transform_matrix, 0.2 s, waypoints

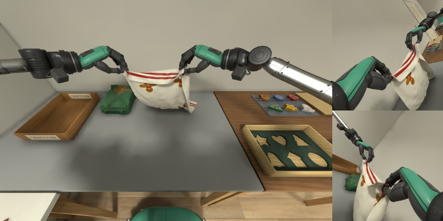R 570 -71 292, 36 57 -74, 38 63 68, 0, tips 16 43 121, 21 59 125, 4 58 124, -13 54 122, -28 56 109. L 570 167 290, 43 -52 -74, -48 56 -68, 0, tips 16 -46 121, 20 -57 125, 5 -55 123, -13 -52 122, -28 -54 109. Base. Head 0 36. Camera 150 0 481, 71 0 -70, 0 -100 0
right matrix: -0.851 0.381 0.363 0.570 0.526 0.629 0.573 -0.071 -0.011 0.678 -0.735 0.292; gripper: 0.000; thumb: 0.016 0.043 0.121; index: 0.021 0.059 0.125; middle: 0.004 0.058 0.124; ring: -0.013 0.054 0.122; little: -0.028 0.056 0.109
left matrix: -0.762 -0.484 0.430 0.570 -0.647 0.556 -0.522 0.167 0.014 -0.676 -0.737 0.290; gripper: 0.000; thumb: 0.016 -0.046 0.121; index: 0.020 -0.057 0.125; middle: 0.005 -0.055 0.123; ring: -0.013 -0.052 0.122; little: -0.028 -0.054 0.109
base: 0.000 0.000 0.000
head: -0.001 0.630

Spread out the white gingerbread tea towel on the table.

right matrix: -0.877 0.358 0.320 0.552 0.480 0.666 0.571 -0.065 -0.008 0.654 -0.756 0.271; thumb: 0.017 0.053 0.117; index: 0.020 0.049 0.122; middle: 0.005 0.055 0.123
left matrix: -0.789 -0.471 0.394 0.553 -0.614 0.594 -0.520 0.173 0.011 -0.652 -0.758 0.271; thumb: 0.018 -0.060 0.114; index: 0.020 -0.044 0.120; middle: 0.004 -0.052 0.122
